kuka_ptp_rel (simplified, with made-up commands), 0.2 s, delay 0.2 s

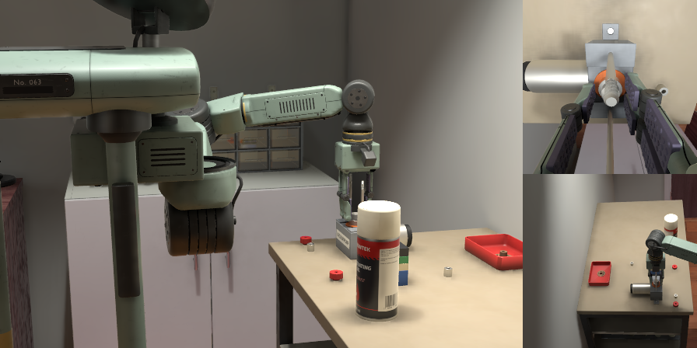R joints -91 109 75 108 68 98 69, 596 244 96, 0 0 -100, -100 -1 0, 33. Torso joints 596. Base. Camera 93 -1206 486, 20 96 -20, 98 -20 -1

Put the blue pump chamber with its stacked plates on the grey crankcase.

PTP_REL {A1 -1.51, A2 0.86, A3 -2.08, A4 0.29, A5 -1.60, A6 1.34, A7 0.31}
